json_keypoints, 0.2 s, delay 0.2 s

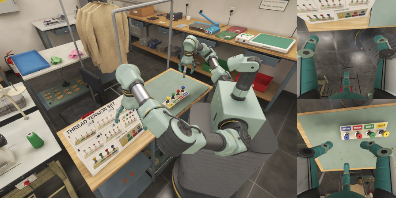R 289 -395 1031, 0 0 -100, 92 39 0, 79, tips 0 -48 146, 41 24 146, -41 24 147. L 503 214 1125, 0 0 -100, -9 -100 0, 142, tips 0 82 147, 71 -41 147, -71 -41 147. Base. Camera 306 666 1664, 20 -73 -66, -97 -24 -3
{"right": {"points": [288.7, -395.1, 1150.9, 243.2, -414.5, 1030.9, 334.4, -376.0, 1030.9], "thumb": [0.0, -47.5, 146.3], "index": [41.1, 23.8, 146.3], "middle": [-41.1, 23.9, 146.5]}, "left": {"points": [503.1, 213.8, 1245.0, 495.4, 133.1, 1125.0, 510.3, 294.6, 1125.0], "thumb": [0.0, 82.0, 146.6], "index": [71.1, -41.0, 146.5], "middle": [-71.1, -41.0, 146.5]}, "base": [0.0, 0.0, 0.000]}

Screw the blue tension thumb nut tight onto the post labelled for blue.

{"done": true}
